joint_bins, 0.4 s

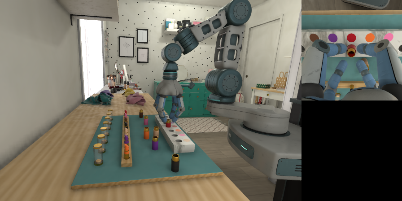R joints 35 -45 -11 140 0 51 -47, 422 -54 84, 0 0 -100, 55 84 0, 37, tips 0 -28 158, 28 0 157, 0 28 158, -27 0 158. Torso joints 483. Base. Camera 466 597 282, 5 -98 -20, -100 -5 2

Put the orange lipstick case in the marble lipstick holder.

105 138 159 85 128 139 132 58 128 128 128 128 128 128 128 128 128 128 128 128 128 128 128 128
